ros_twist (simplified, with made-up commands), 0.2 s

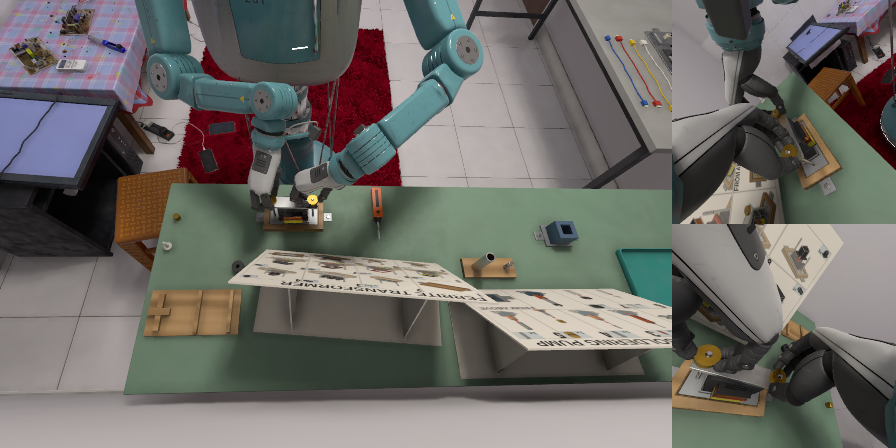R 497 -16 900, 0 1 -100, 92 -39 0, 17, tips 14 29 124, 24 61 125, 6 62 124. L 497 81 901, 0 0 -100, -7 100 0, 17, tips 16 -31 124, 23 -63 125, 6 -63 125. Base. Camera 868 86 1558, -42 6 -90, 3 100 6

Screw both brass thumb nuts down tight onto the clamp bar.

right_twist: {linear: {x: -0.001, y: 0.001, z: 0.004}, angular: {x: 0.04, y: 0.01, z: -0.15}}
right_gripper: {position: 0.002}
right_thumb: {thumb_x: 0.000, thumb_y: 0.000, thumb_z: 0.000}
right_index: {index_x: 0.000, index_y: 0.000, index_z: 0.000}
right_middle: {middle_x: 0.000, middle_y: 0.000, middle_z: 0.000}
left_twist: {linear: {x: -0.004, y: -0.002, z: 0.001}, angular: {x: 0.00, y: 0.01, z: -0.13}}
left_gripper: {position: 0.002}
left_thumb: {thumb_x: 0.000, thumb_y: 0.000, thumb_z: 0.000}
left_index: {index_x: 0.000, index_y: 0.000, index_z: 0.000}
left_middle: {middle_x: 0.000, middle_y: 0.000, middle_z: 0.000}
cmd_vel: {linear: {x: 0.000, y: 0.000}, angular: {z: 0.00}}
